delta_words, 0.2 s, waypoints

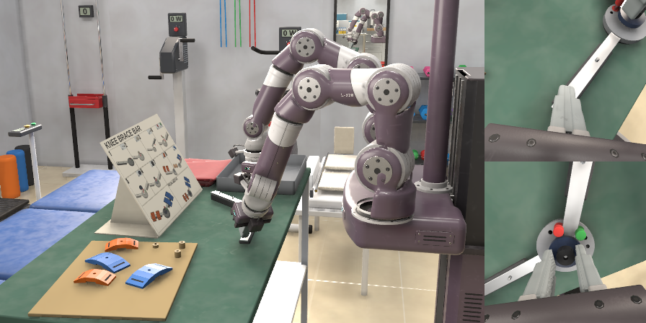R 33 562 1627, 0 100 0, 50 -1 87, 31. L -5 582 1429, -21 76 62, 94 0 33, 0. Base. Camera 614, 0 26 96, 100 2 0

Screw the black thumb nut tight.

R down 1 tipaway 0 L right 1 down 4 tipaway 0 B500500500
